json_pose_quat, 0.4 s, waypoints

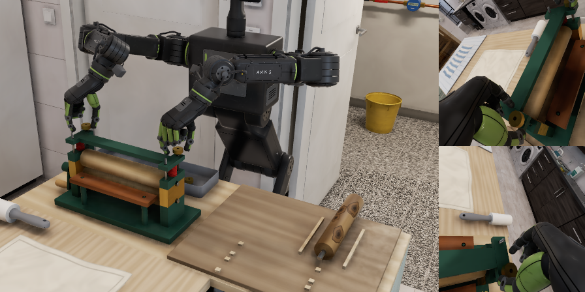R 599 -186 1078, 0 1 -100, 80 -60 0, 24, tips 15 19 125, 15 73 126, 7 43 74, -10 41 65, -21 39 59. L 596 109 1078, -1 0 -100, -79 61 0, 23, tips 15 -20 124, 15 -73 125, 7 -43 74, -10 -40 63, -22 -40 58. Base. Camera 1625 722 1648, -82 -39 -42, -45 90 3
{"right": {"position": [0.599, -0.186, 1.078], "rotation": [0.002, -0.895, -0.446, -0.002], "gripper": 0.024, "thumb": [0.015, 0.019, 0.125], "index": [0.015, 0.073, 0.126], "middle": [0.007, 0.043, 0.074], "ring": [-0.010, 0.041, 0.065], "little": [-0.021, 0.039, 0.059]}, "left": {"position": [0.596, 0.109, 1.078], "rotation": [0.003, 0.442, -0.897, -0.001], "gripper": 0.023, "thumb": [0.015, -0.020, 0.124], "index": [0.015, -0.073, 0.125], "middle": [0.007, -0.043, 0.074], "ring": [-0.010, -0.040, 0.063], "little": [-0.022, -0.040, 0.058]}, "base": [0.000, 0.000, 0.000]}

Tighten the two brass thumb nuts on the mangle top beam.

{"right": {"position": [0.622, -0.205, 1.078], "rotation": [0.002, -0.896, -0.443, -0.001], "gripper": 0.022, "thumb": [0.015, 0.022, 0.124], "index": [0.015, 0.074, 0.126], "middle": [0.007, 0.044, 0.074], "ring": [-0.010, 0.041, 0.066]}, "left": {"position": [0.598, 0.109, 1.078], "thumb": [0.016, -0.020, 0.124], "index": [0.015, -0.074, 0.125], "middle": [0.006, -0.043, 0.074], "ring": [-0.010, -0.040, 0.066], "little": [-0.021, -0.040, 0.059]}, "base": [0.000, 0.000, 0.001]}
